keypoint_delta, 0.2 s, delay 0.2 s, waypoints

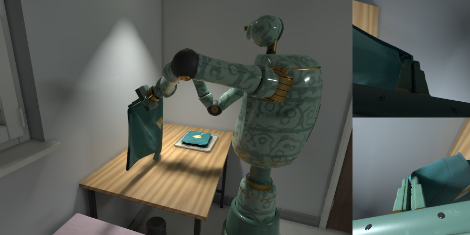R -79 191 1360, -80 53 30, 60 72 34, 4. L -206 268 1021, -80 52 30, -48 -85 19, 3. Base. Camera 704, 0 30 95, 100 -2 0

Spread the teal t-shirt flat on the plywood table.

R525523491499498497504504500 L526525491502505498498497500 B500500500
